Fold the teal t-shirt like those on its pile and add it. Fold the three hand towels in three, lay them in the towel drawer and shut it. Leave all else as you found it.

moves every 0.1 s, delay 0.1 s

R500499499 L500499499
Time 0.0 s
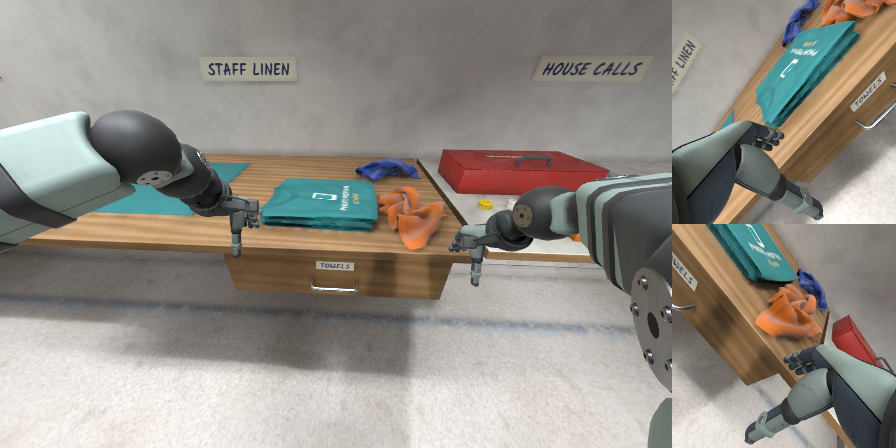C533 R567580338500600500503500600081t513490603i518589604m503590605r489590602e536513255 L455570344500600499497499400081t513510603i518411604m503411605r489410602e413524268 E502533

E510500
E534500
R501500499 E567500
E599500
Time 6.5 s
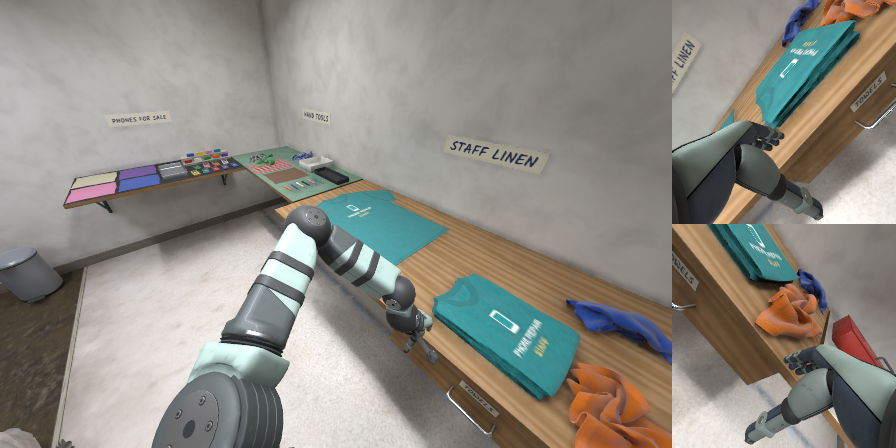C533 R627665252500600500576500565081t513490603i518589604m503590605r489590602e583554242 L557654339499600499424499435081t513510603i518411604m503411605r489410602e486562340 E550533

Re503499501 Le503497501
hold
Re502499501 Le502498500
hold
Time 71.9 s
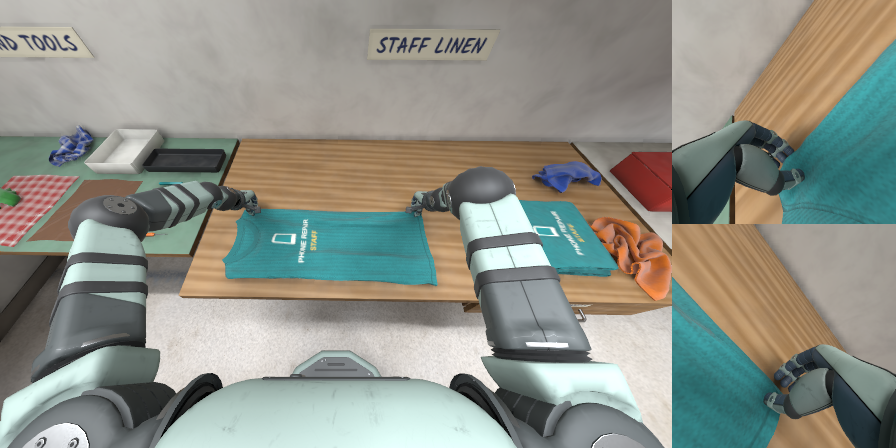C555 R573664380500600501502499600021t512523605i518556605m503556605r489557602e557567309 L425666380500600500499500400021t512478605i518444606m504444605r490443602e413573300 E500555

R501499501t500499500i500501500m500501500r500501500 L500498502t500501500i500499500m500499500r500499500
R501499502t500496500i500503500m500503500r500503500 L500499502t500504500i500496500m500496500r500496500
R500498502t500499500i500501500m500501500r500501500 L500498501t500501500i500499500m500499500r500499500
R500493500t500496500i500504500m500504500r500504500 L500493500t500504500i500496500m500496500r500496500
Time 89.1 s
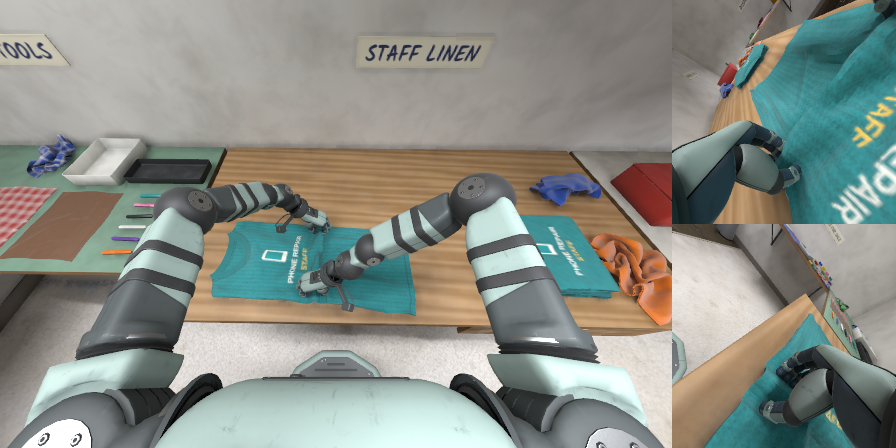C555 R485667304500600500400500502038t512513604i518563605m504564605r490563602e560570309 L485668357501600501400501503015t513472603i517445605m503443605r490448602e437577308 E500555

Rt501512499i500494499m500498500r500494500 Lt499506501i501497500m500499500r500495500
Rt502522495i500488497m500494498 Lt499508501i501495500m500497500r500492500
Rt503528491i500484496m500492498 Lt500508501i500495501m500497500r500492500
Rt502520494m500493499r500496500 Lt500508501i500495501m500497500r500495500
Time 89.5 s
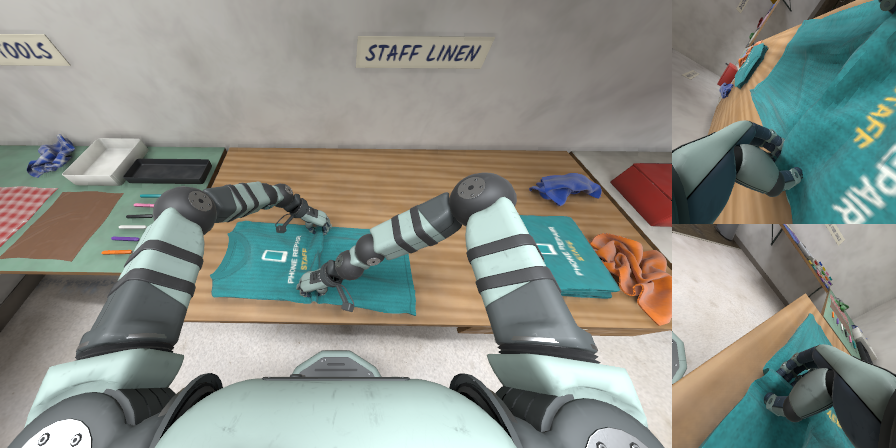C555 R485667304500600500400500502011t514532601i518552603m504558604r490558602e560570309 L485668357500600501400500503022t513476603i518443605m503441605r489441602e437577308 E500555

Rt500505499i500495499r500496500 Lt500505501i500497501m500499500r500501500
Rt500501501i499496500r500495500 Lt500503501i500498500r500501500
Rt500499501i500498500r500495500 Lt500497500i500501500m500501500r500504500
Rt500497502i500499501m500500501 Lt501492499i500504500m500502500r500505500
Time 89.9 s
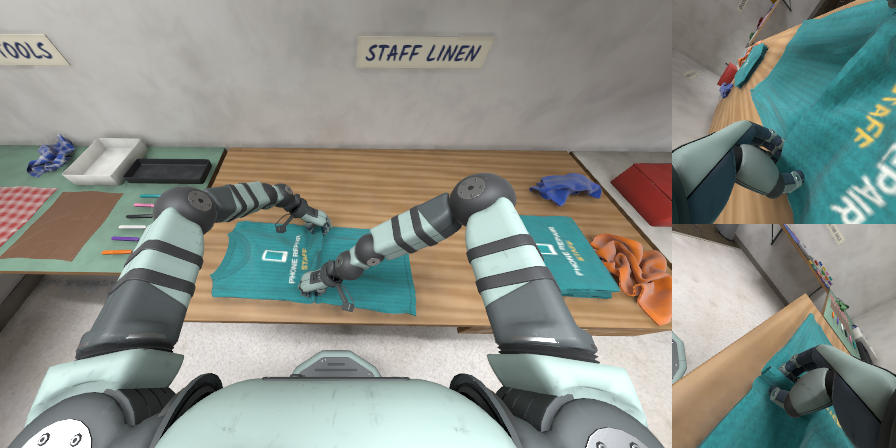C555 R485667304500600500400500502009t514532602i517552604m504555604r489554603e560570309 L485668357500600501400500503025t512478604i517442605m503440605r489441602e437577308 E500555

Rm500500501r500496499 Lt501487497i500507499m500504499
Rt499498501r500498499 Lt502479493i500512497m500506498r500503500
Rt499496502i500502501m500501501r500502499 Lt502479492i500513496m500507498r500502500
Rt499496501r500502500 Lt502482491i499513495m500507498r500503500
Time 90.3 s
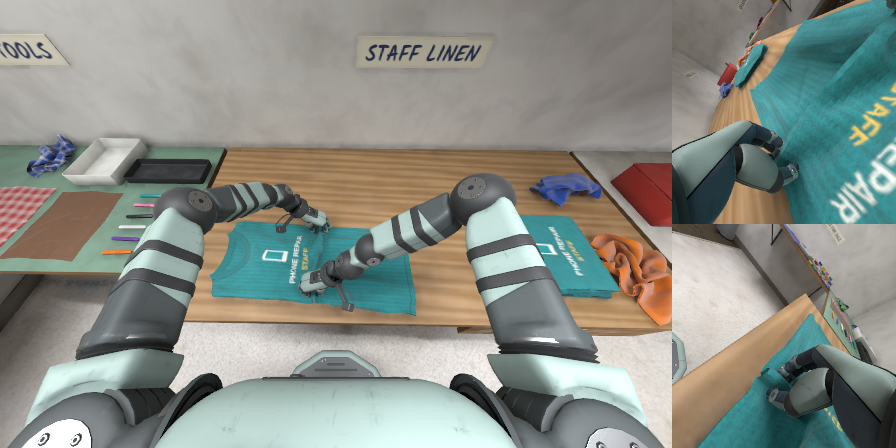C555 R485667304500600500400500502011t513529603i518551605m504555605r489551602e560570309 L485668357500600501400500503008t513466601i518447604m503444604r489446602e437577308 E500555

Rt500502500i500499500m500499500r500498500 Lt502484493i499512496m500507499
Rt500507498i500496499m500498500r500496500 Lt502485494r500503500
Rr500496500
Rt501511496i500493498m500497499r500497500 Lt503482492i500514495m500508498r500503500
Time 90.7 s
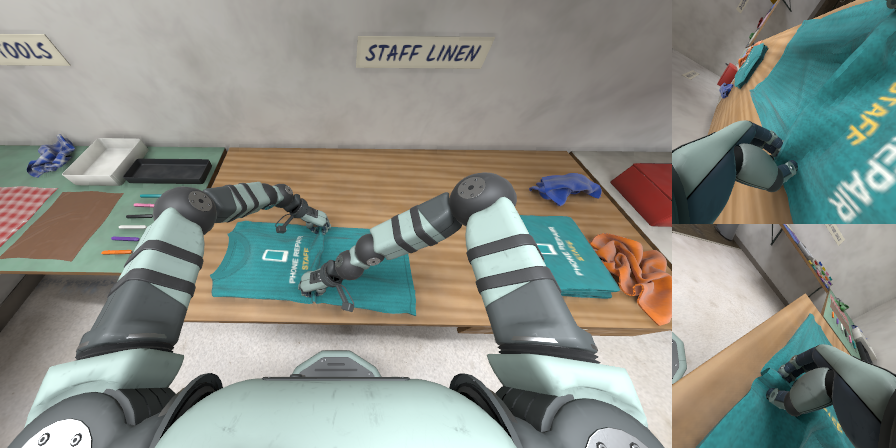C555 R485667304500600500400500502010t513530604i518551605m504554605r489550602e560570309 L485668357501600501400501503005t513465602i517448604m503446604r489448603e437577308 E500555

Rt502516494i499490497m500495498 Lt503482491
Rt503523489i499486494m500493497 Lt503481491i500515495r500503499
Rt503524488i499486494 Lm501508497
Rt503524488i500485494m500495498r500497500 Lt503480490i499516494r500503499
Rm500495498 Lm501508497
Rt503524488m500494498 Li499516494
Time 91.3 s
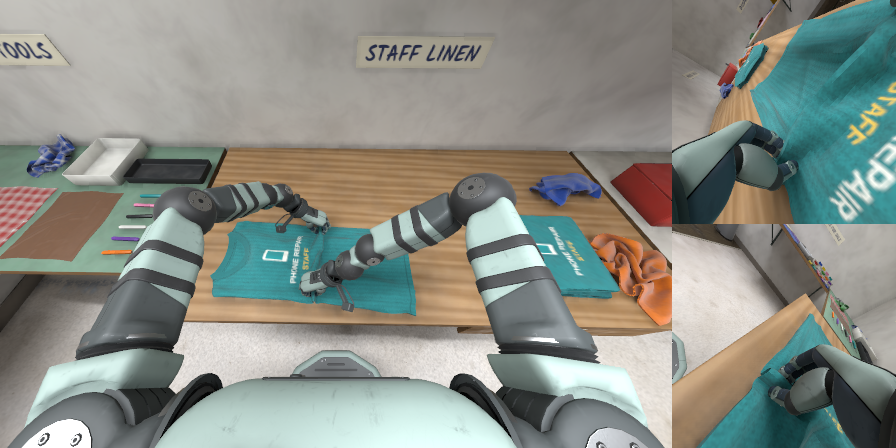C555 R485667304500600500400500502005t513533603i517549605m503551604r489549603e560570309 L485668358501600501400501503004t514465602i518449605m504448604r489450603e437577308 E500555

Ri498485494 Lt503479490
Rr501497499 Lr501503500
Rt502525488 Lm500508497
Ri498484494m500494498 Lt503479489i500517493
R500498499r500497499 L499500498
R500495499t503525487i499483493e501500500 L499497498t503478489
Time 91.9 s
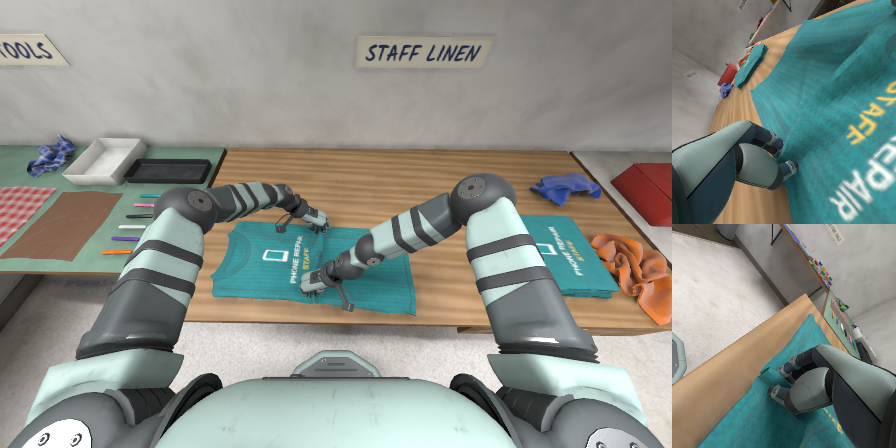C555 R485667304500600500400500502004t514533603i518549605m503550604r490548603e560570309 L485668358501600501400501503004t513465602i517449605m504449604r489452603e437577309 E500555

R500492499t503526487m501493498r500496499e503497499 L499494498
R500491499e502495500 L500491498
R500490498e501493500 L501490499r500503499
R499490499m500493497e499492500 L501489500
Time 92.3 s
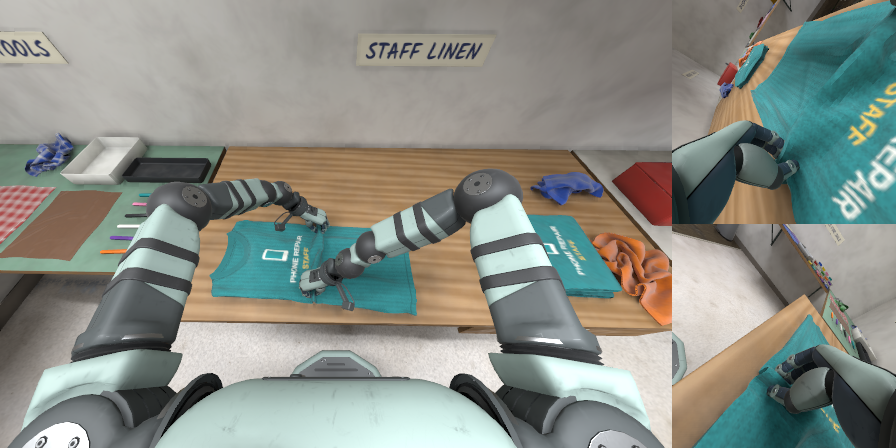C555 R485664304500600500400500502004t515532604i522548605m504549605r489547603e561568309 L485665357500600500400500502003t514465603i519449605m504450604r490452603e436574308 E500555

R500490498e501493499 L501489498
R500483499t502527487e503488498 L500482499
R501479500e504485498 L501478500
R500478500t502527486r500496499e504485498 L500477499
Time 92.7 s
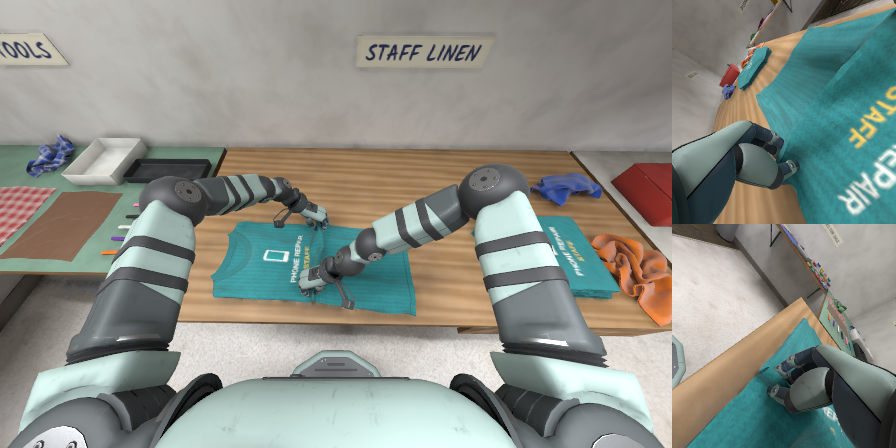C555 R485659304500600500400500502003t515532604i522548605m503549605r489547603e561563308 L485660357500600500400500503003t514465603i519449605m504450604r489452603e435570308 E500555

R500479499i494483493 L500478499
R501480499 L500480499
R500479500 L501479499
R500479500t502528486 L501479499
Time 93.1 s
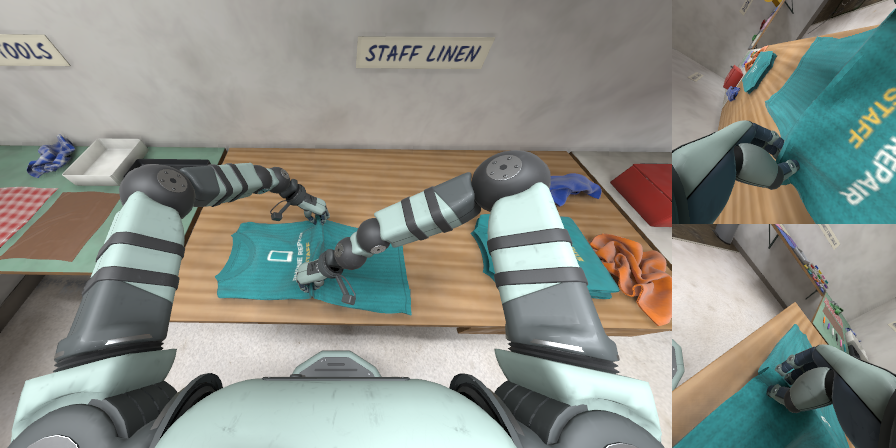C555 R485650304500600500400500502003t514532604i522548606m503548605r488546603e563555307 L485651358500600500400500502003t514465603i519449605m504450604r489452603e433562307 E500555

R501479499 L501479499
R501479499m501493497 L500479499
R501480499 L500479499e497492498
R500480499i495482492r501496499 L500479499e497493498
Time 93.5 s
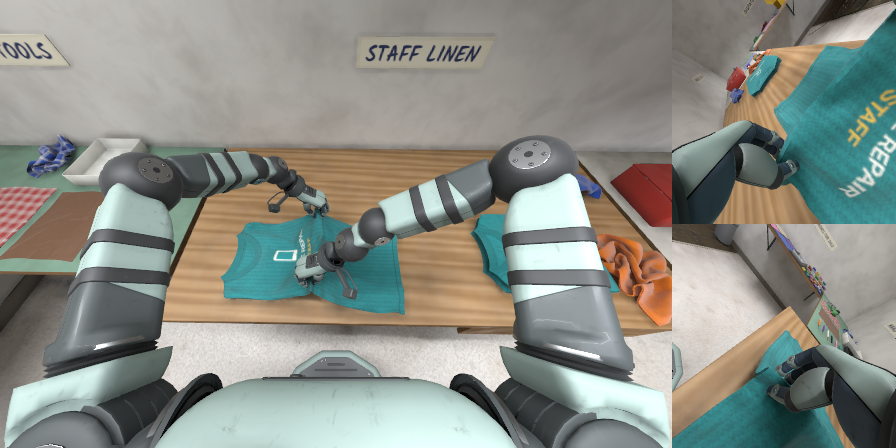C555 R485642304500600500400500503003t514532604i522548606m503549605r488546603e565550305 L485643358500600500400500503003t514465603i519449605m504450604r489452603e432557306 E500555

R500479500 L501479499
R500479500 L501478500
R500479499m500493497 L501479499
R501480499 L501479499
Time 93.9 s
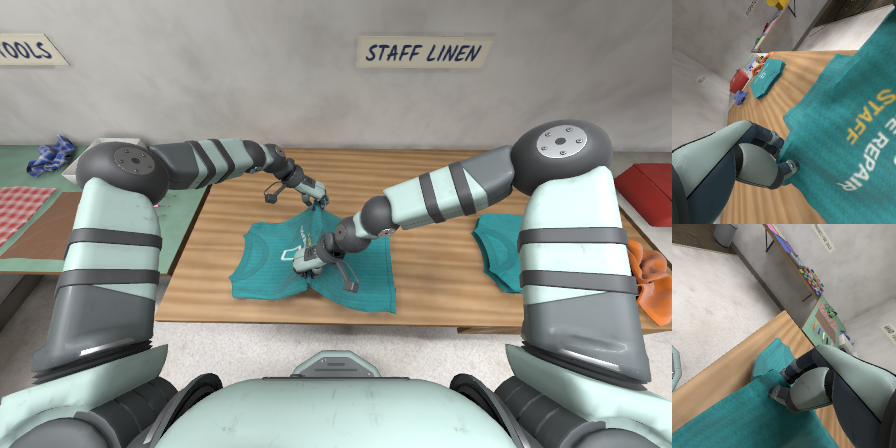C555 R485633305500600500400500502003t512533604i514549606m504548604r489545603e566543303 L485634358500600500400500502003t514465603i519449605m504450604r489452603e431552304 E500555

R501485499 L500485499
hold
L500499499
R500500500
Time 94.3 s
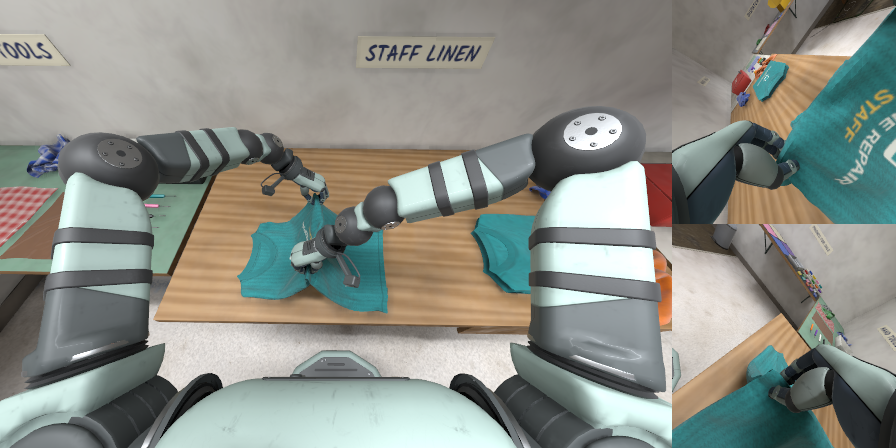C555 R485627305500600500400500502003t512533604i514549606m504548604r489545603e567539301 L485628358500600500400500502003t514465603i519449605m504450604r489452603e431549304 E500555

hold
hold
hold
R500499498 L500499498
hold
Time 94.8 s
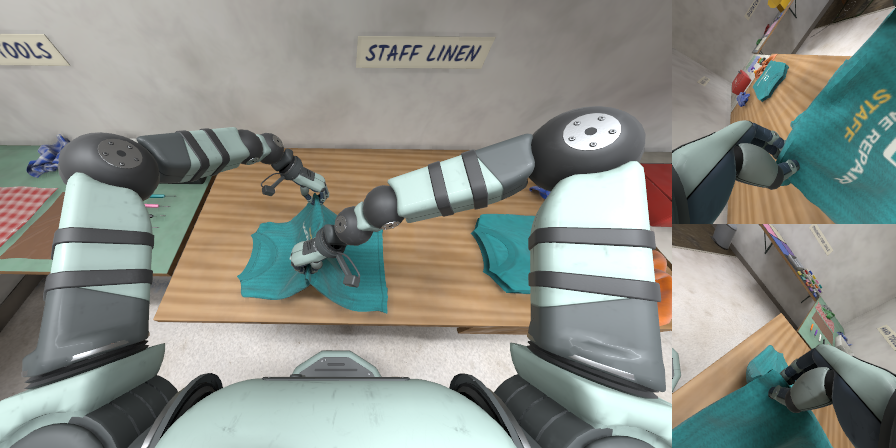C555 R485627305500600500400500502003t512533604i514549606m504548604r489545603e567539301 L486628358500600500400500502003t514465603i519449605m504450604r489452603e431549303 E500555

hold
hold
L501499498
hold
hold
L500499499
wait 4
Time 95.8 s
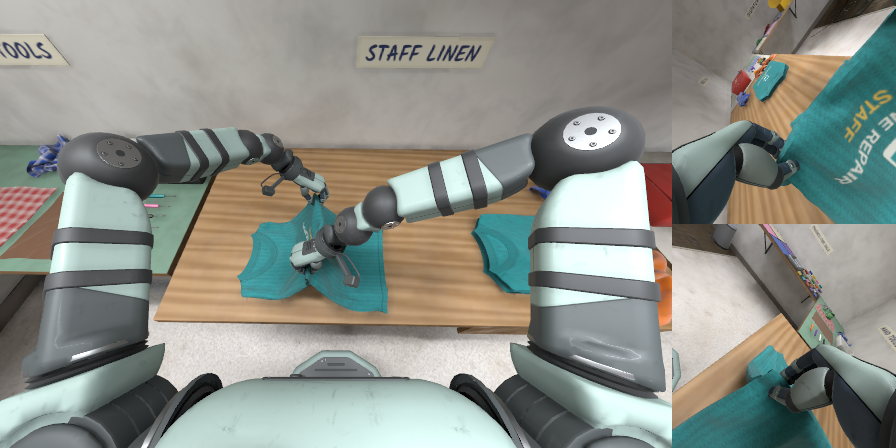C555 R485627305500600500400500502003t512533604i514549606m504548604r489545603e567539301 L486628358500600500400500502003t514465603i519449605m504450604r489452603e430549303 E500555

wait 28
R500491499 L500491499
R500483500e504492495 L500482499
R500479499e505491494 L501478499
R500479499e504491494 L501479499
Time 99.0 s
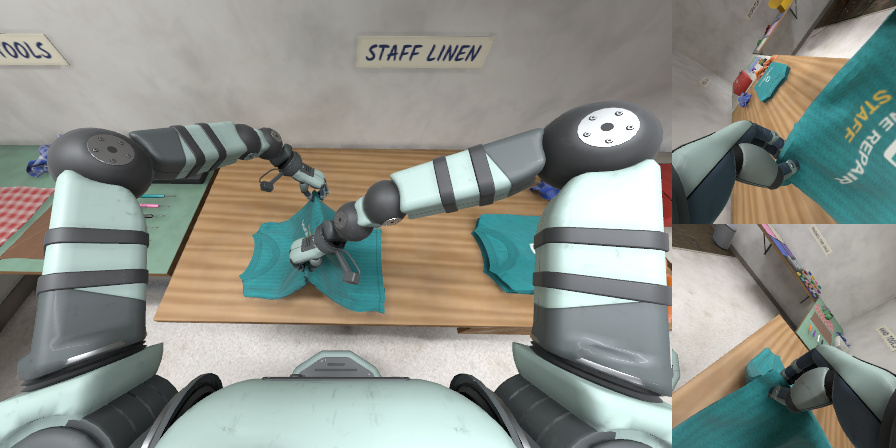C555 R484623305500600500400500502003t512533604i514549606m504548604r489545603e568537299 L486624358500600500400500503003t514465603i519449605m504450604r489452603e430547302 E500555

R500480500e503490494 L501479499
R500480501e503491494 L500480499
R500479500e503491493 L500480500
R501480500e503491493 L500479500
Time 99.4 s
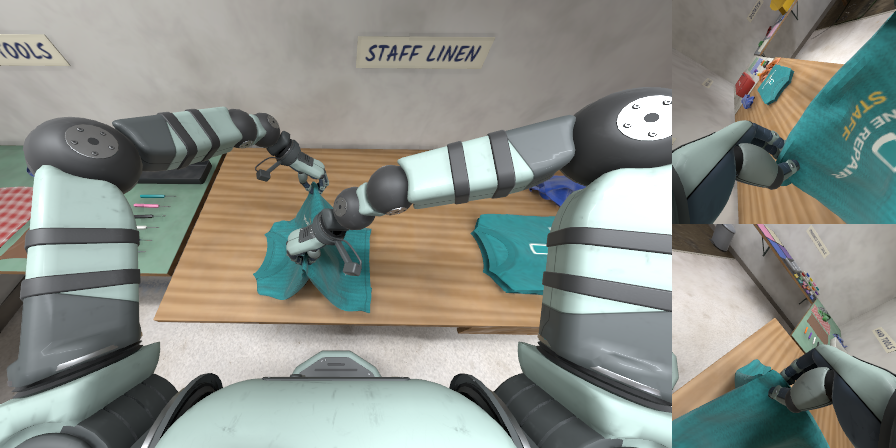C555 R484614305500600500400500502003t512533604i514549606m504548604r489545603e570533296 L486616358500600500400500502003t514465603i519449605m504450604r489452603e430542301 E500555

R500479500e503491493 L501478499
R500479499e502492493 L501479499
R500480499e502492493 L500480499
R500480500e502493493 L500480499
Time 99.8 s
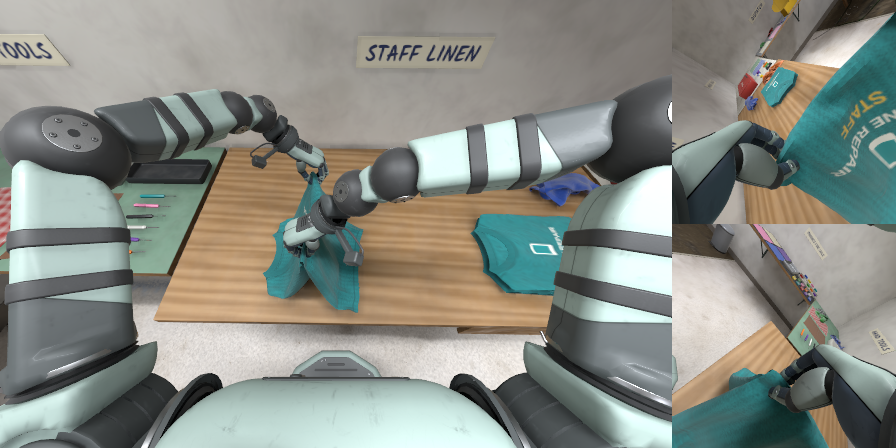C555 R484605306500600500400500502003t512533604i514549606m504548604r489545603e572527292 L486606359500600500400500502003t514465603i519449605m504450604r489453603e430538299 E500555

R500480501e502493494 L500479499
R500479500e502493494 L500479499
R500479499e502493494 L501479500
R500480499e501494493 L501480499
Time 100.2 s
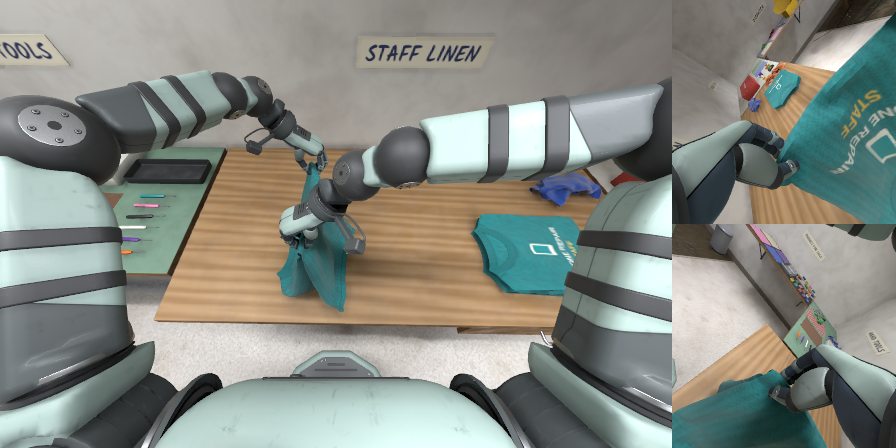C555 R484596306500600500400500502003t512533604i514549606m504548604r489545603e573524289 L486597359500600500400500502003t514465603i519449605m504450604r489453603e431534297 E500555

R500480500e501494494 L500480499
R500479500e501494494 L500479499
R500479500e500494494 L501479499
R500480500e500495494 L501480499
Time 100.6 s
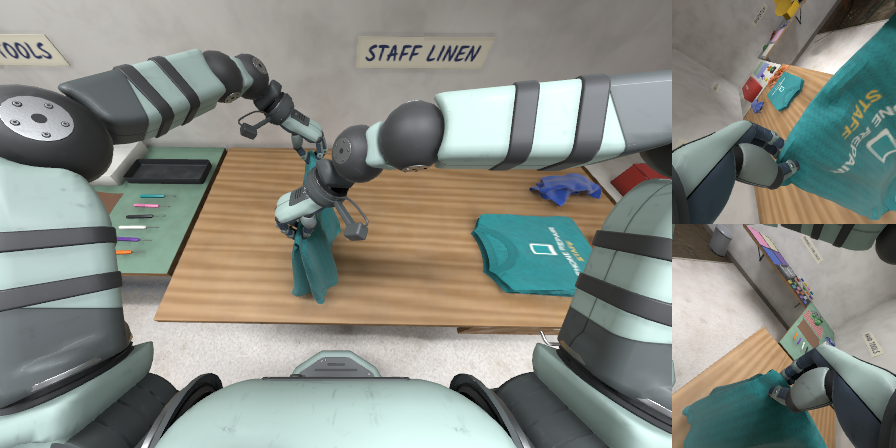C555 R484589306500600500400500502003t512533604i514549606m504548604r489545603e574522287 L486590360500600500400500502003t514465603i519449605m504450604r489453603e432532296 E500555

R501480500e500495495 L500479499
R501479500e500495495 L500479500
R500480499 L500480499
R500481499 L500481499
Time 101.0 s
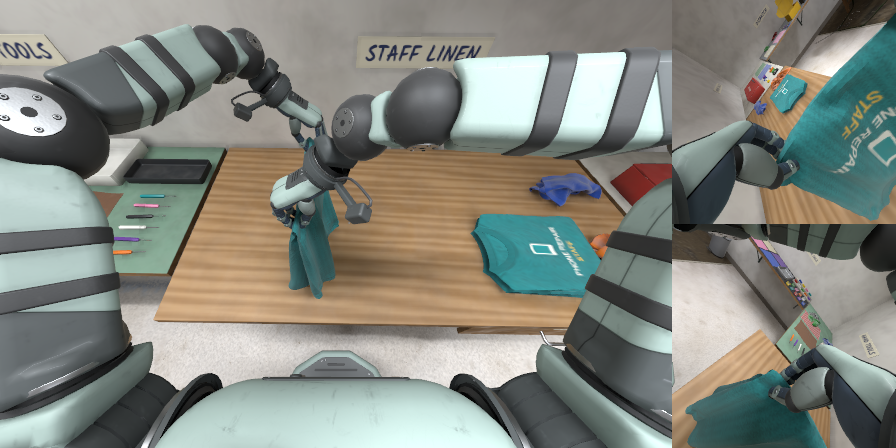C555 R484580307500600500400500502003t512533604i514549606m504548604r489545603e574519284 L486581360500600500400500502003t514465603i519449605m504450604r489453603e433530295 E500555

R500488499 L500487499
R500495499
hold
hold
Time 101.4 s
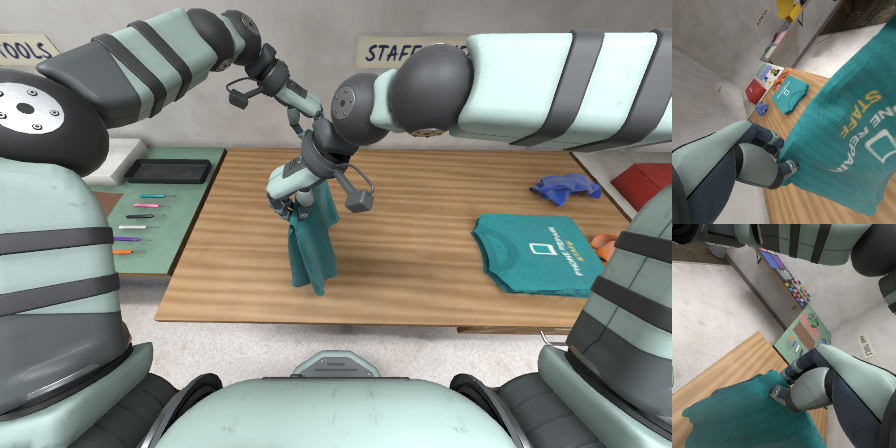C555 R484576307500600500400500502003t512533604i514549606m504548604r489545603e574517282 L486577360500600500400500502003t514465603i519449605m504450604r489453603e435528294 E500555

hold
hold
hold
hold
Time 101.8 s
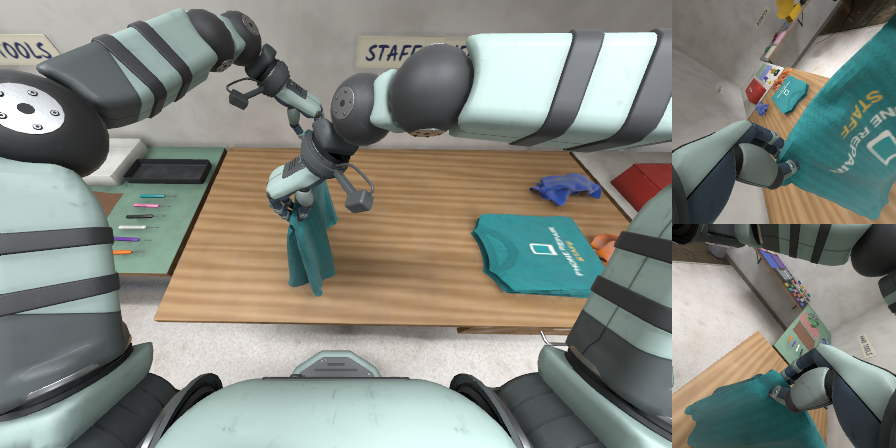C555 R484576307500600500400500502003t512533604i514549606m504548604r489545603e574517282 L486577360500600500400500502003t514465603i519449605m504450604r489453603e435528294 E500555

hold
hold
hold
hold
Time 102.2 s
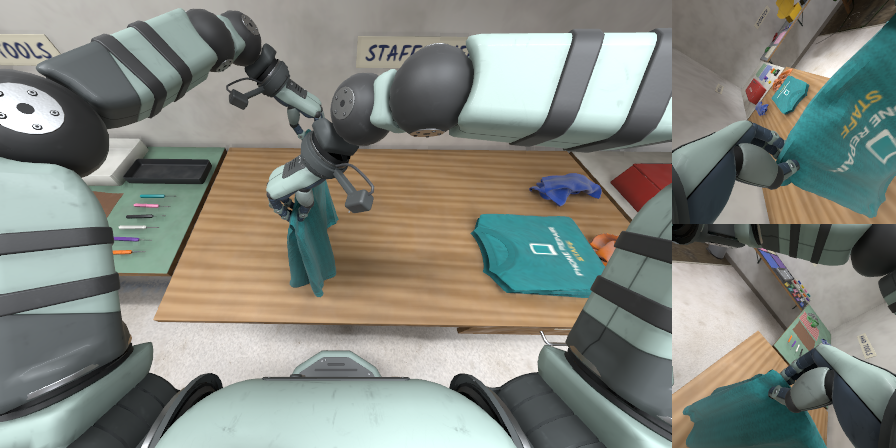C555 R484576307500600500400500502003t512533604i514549606m504548604r489545603e574517282 L486577360500600500400500502003t514465603i519449605m504450604r489453603e435528294 E500555

hold
hold
hold
hold
hold
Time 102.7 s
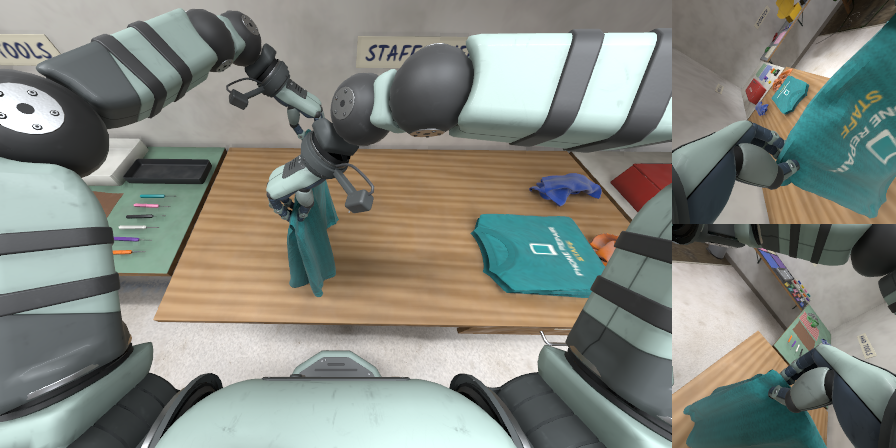C555 R484576307500600500400500502003t512533604i514549606m504548604r489545603e574517282 L486577360500600500400500502003t514465603i519449605m504450604r489453603e435529294 E500555

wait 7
B500497500
B500490500
B500482500
R505499499500500500500 B500474500
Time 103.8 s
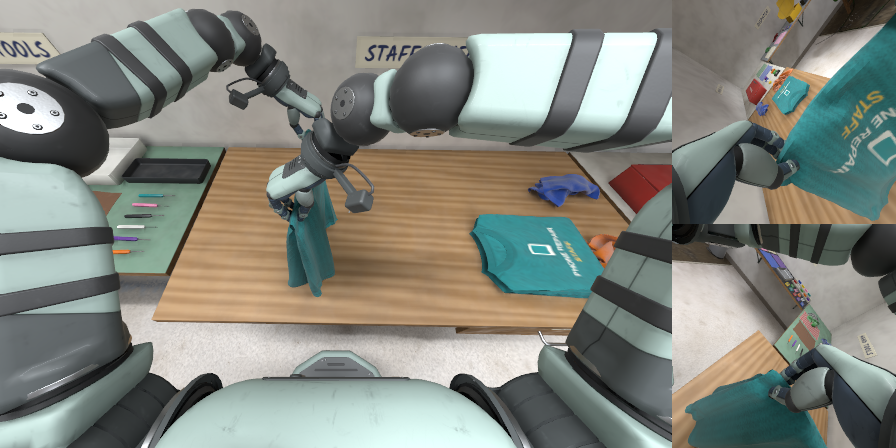C555 R484576307500600500400500502003t512533604i514549606m504548604r489545603e575517282 L486577360501600500400501502003t514465603i519449605m504450604r489453603e435528294 E500555

R506499499 L506499498 B500467500
B500460500
B501453500
B501448500
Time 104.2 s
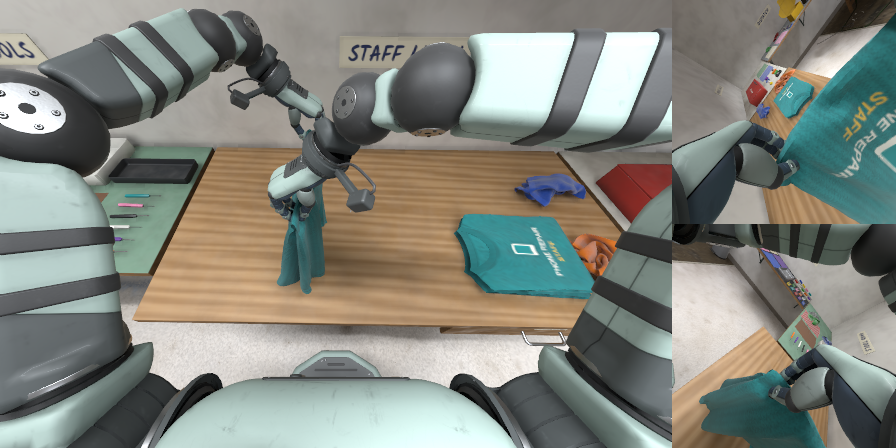C555 R484576307500600500400500502003t512533604i514549606m504548604r489545603e572517282 L486577360500600500400500502003t514465603i519449605m504450604r489453603e433528294 E500555

B500444500
B500439500
B501436500
B501434501
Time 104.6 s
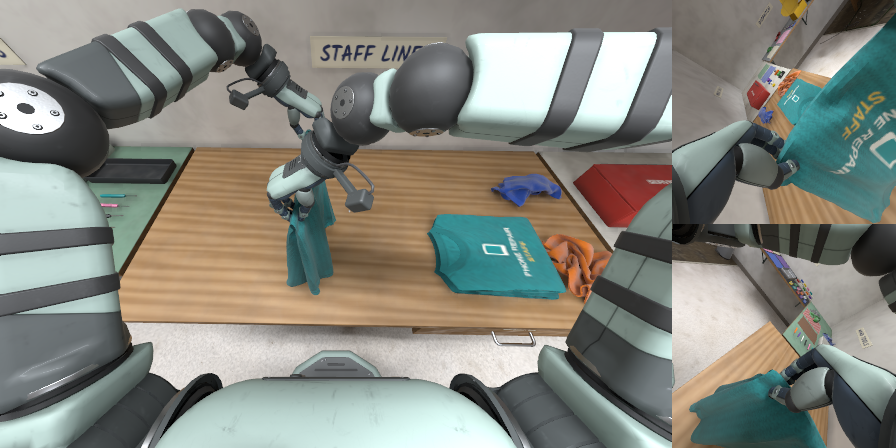C555 R484576307500600500400500502003t512533604i514549606m504548604r489545603e571517282 L486577360500600500400500502003t514465603i519449605m504450604r489453603e432528294 E500555

B500433500
B500432500
B500433500
B501434501
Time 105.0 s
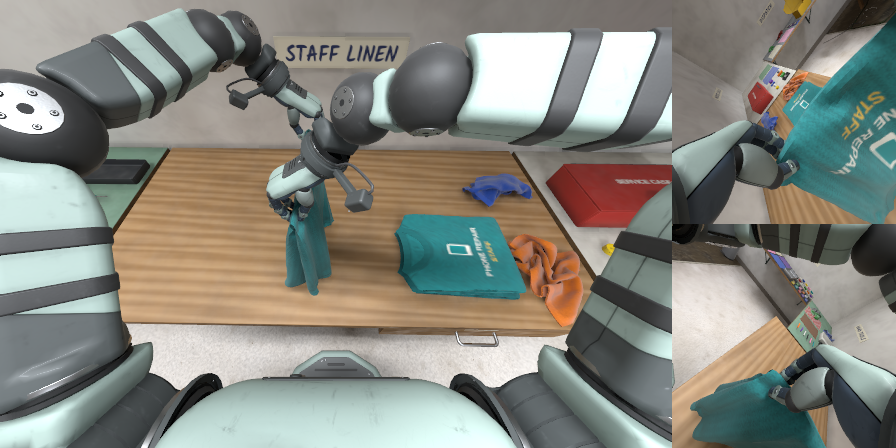C555 R484576307500600500400500502003t512533604i514549606m504548604r489545603e570517282 L486577360500600500400500502003t514465603i519449605m504450604r489453603e431528294 E500555

B501436500
B500439500
B500442500
B500447500
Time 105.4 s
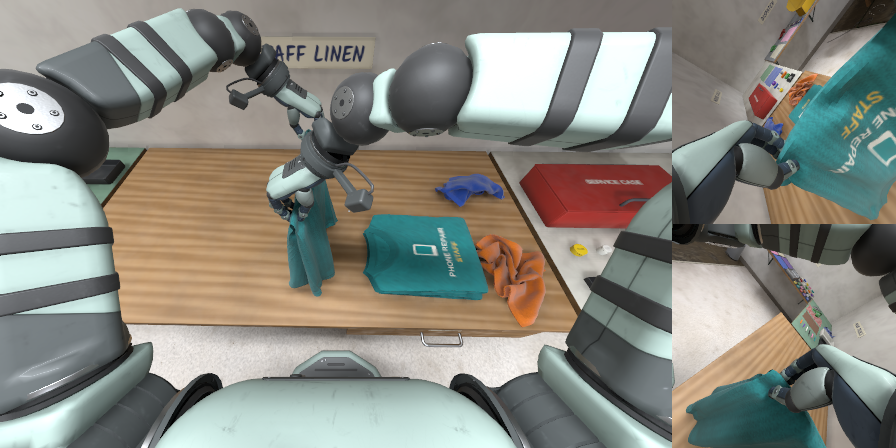C555 R484576307500600500400500502003t512533604i514549606m504548604r489545603e570517282 L486577360500600500400500502003t514465603i519449605m504450604r489453603e431528294 E500555

B500453500
B500459500
B501466501
B501473501
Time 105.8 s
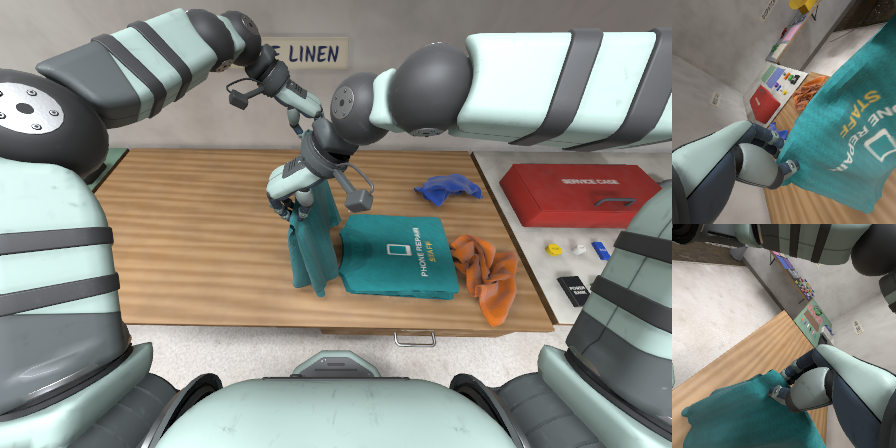C555 R484576307500600500400500502003t512533604i514549606m504548604r489545603e571517282 L485577360500600500400500502003t514465603i519449605m504450604r489453603e432528294 E500555

B500480500
B500488500
hold
hold
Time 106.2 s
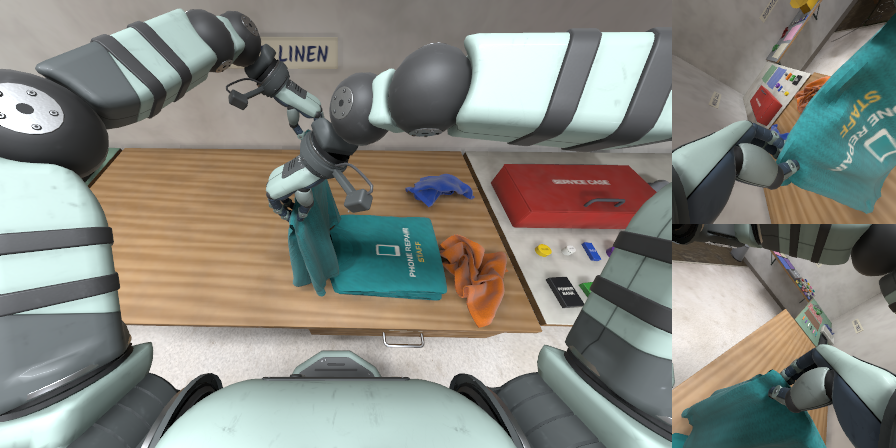C555 R483576307500600500400500502003t512533604i514549606m504548604r489545603e572517282 L485577360500600500400500502003t514465603i519449605m504450604r489453603e433528294 E500555

hold
hold
hold
hold
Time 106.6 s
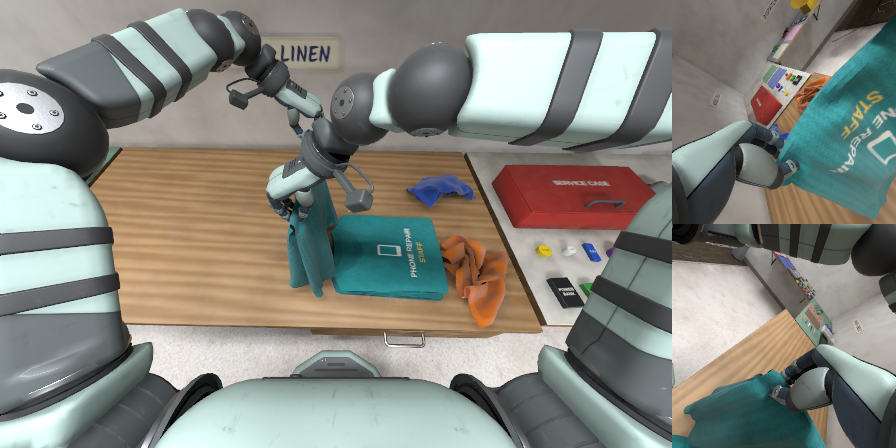C555 R484576307500600500400500502003t512533604i514549606m504548604r489545603e574517282 L486577360500600500400500502003t514465603i519449605m504450604r489453603e435528294 E500555

hold
hold
hold
hold
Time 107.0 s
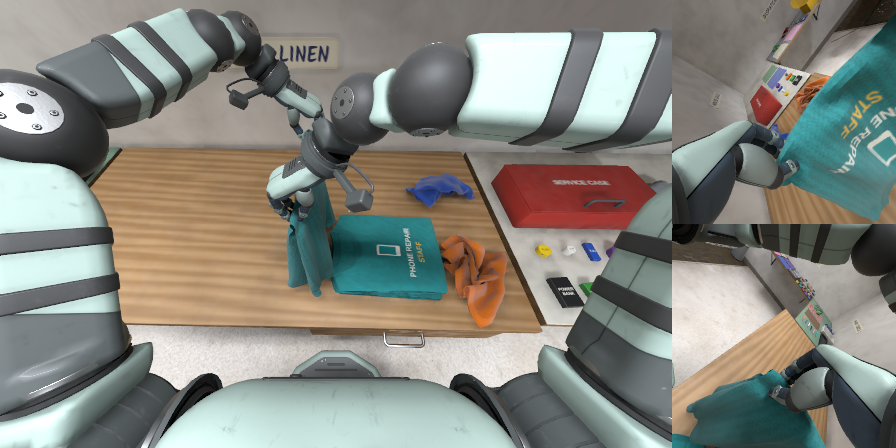C555 R484576307500600500400500502003t512533604i514549606m504548604r489545603e574517282 L486577360500600500400500502003t514465603i519449605m504450604r489453603e435528294 E500555

hold
R499499499 L499499498 B500499500
R497499499 L497499498 B500497500
R496500498 L496499498 B500495500
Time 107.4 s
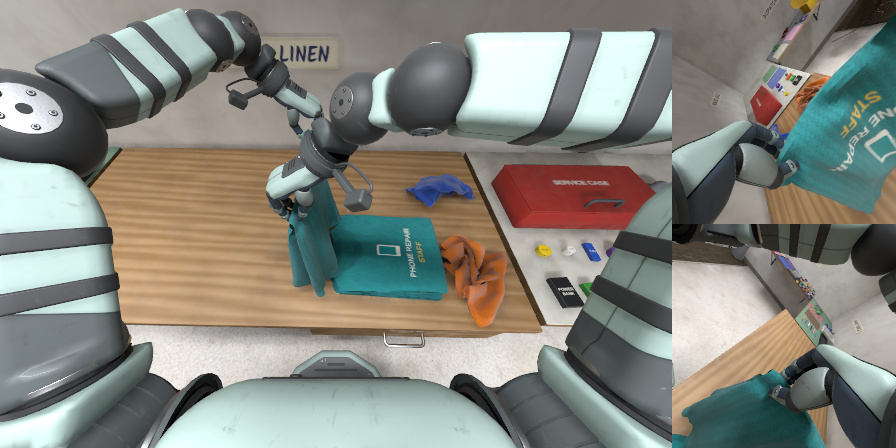C555 R483576307500600500400500502003t512533604i514549606m504548604r489545603e574517282 L485577360500600500400500502003t514465603i519449605m504450604r489453603e435528294 E500555

R496500498 L496499498 B500494500
R495499498 L495499498 B500494500
R493499499 L493499498 B500493500
R491499499 L491499498 B500491500
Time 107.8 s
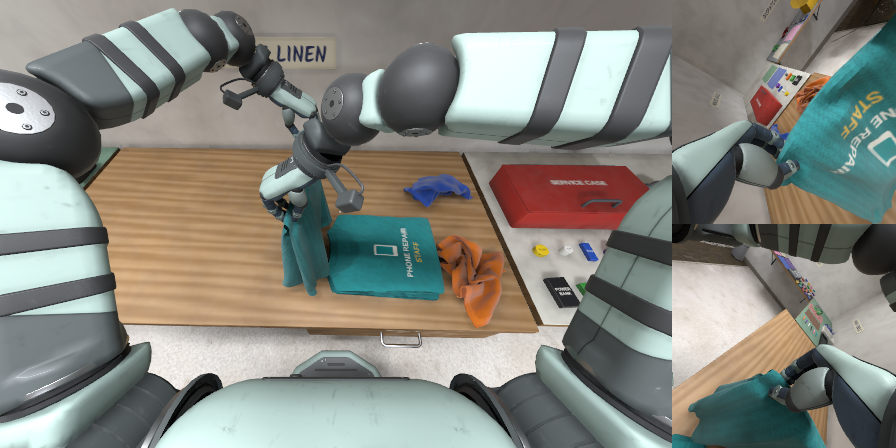C555 R481576307500600500400500502003t512533604i514549606m504548604r489545603e571517282 L483577360500600500400500502003t514465603i519449605m504450604r489453603e433528294 E500555

R490499498 L490499499 B500490500
R490499498 L490499499 B501489500
R489499499 L489499498 B501488500
R488500499 L488500498 B500487500
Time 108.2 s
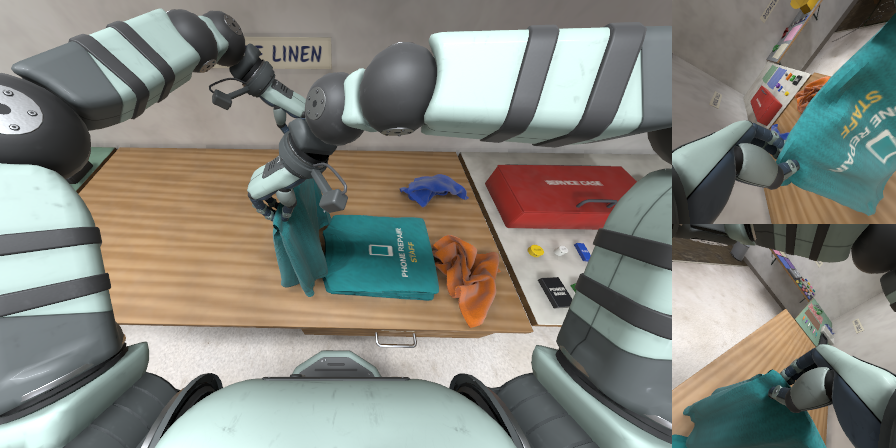C555 R476576307500600500400500502003t512533604i514549606m504548604r489545603e566517284 L478577360500600500400500502003t514465603i519449605m504450604r489453603e430528293 E500555

R488499498 L487499498 B500486500
R487498497 L487498497 B500485500
R486499498 L486499498 B500485500
R486500499 L486500499 B500485500
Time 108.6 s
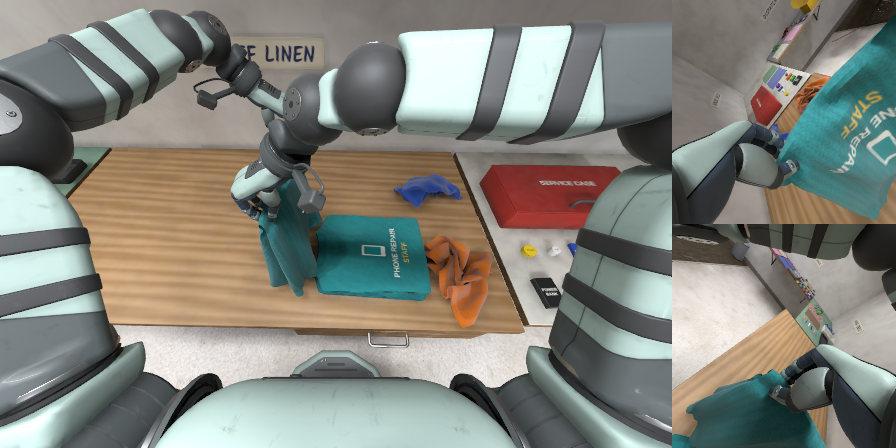C555 R471576307500600500400500502003t512533604i514549606m504548604r489545603e562516284 L472577360500600500400500502003t514465603i519449605m504450604r489453603e427528292 E500555

R484500499 L484499499 B500484500
R484499499 L484499498 B500483500
R485499498 L484499498 B501483500
R485499497 L485499498 B501483500
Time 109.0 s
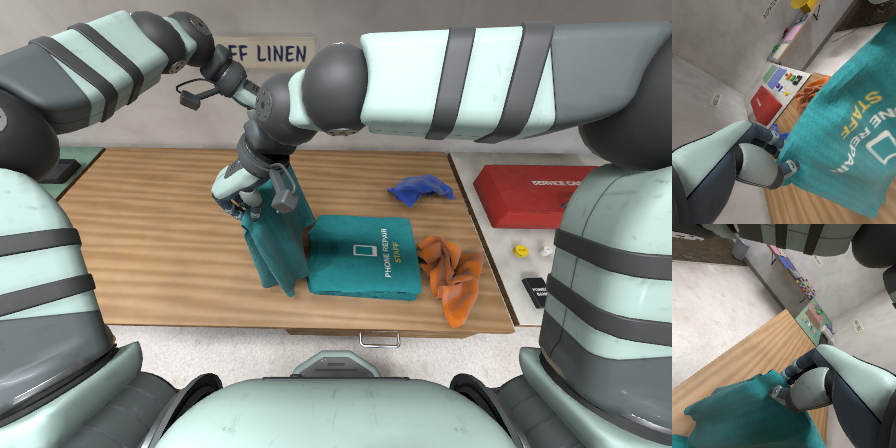C555 R463576307500600500400500502003t512533604i514549606m504548604r489545603e554517285 L464577360500600500400500502003t514465603i519449605m504450604r489453603e425528290 E500555

R485499499 L485499498 B500483500
R484499499 L484499498 B500482500
R484499498 L484499498 B500483500
R485499498 L485499498 B500483500
